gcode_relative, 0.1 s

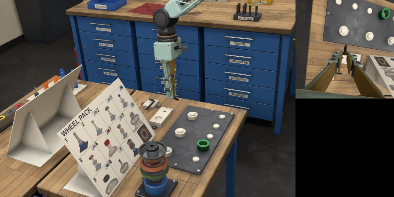R 921 44 116, -8 16 -98, -3 99 16, 15. Camera 239 1397 977, 44 -74 -50, -88 -46 -9

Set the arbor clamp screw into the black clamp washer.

G91 G1 X-6.6 Y17.2 Z7.6 A1.7 B-2.6 C2.6 S7.4
